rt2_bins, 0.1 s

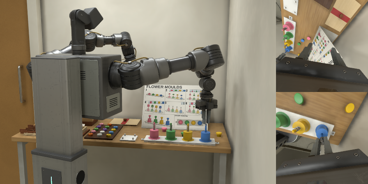R 529 -480 123, 0 0 -100, 70 -71 0, 14. L 658 3 302, 11 -22 -97, 88 47 -1, 63. Base. Camera -1122 -854 574, 89 42 -17, 43 -90 -1

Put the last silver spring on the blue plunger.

0 128 128 121 128 128 128 233 128 128 128 128 128 128 109 128 128 128
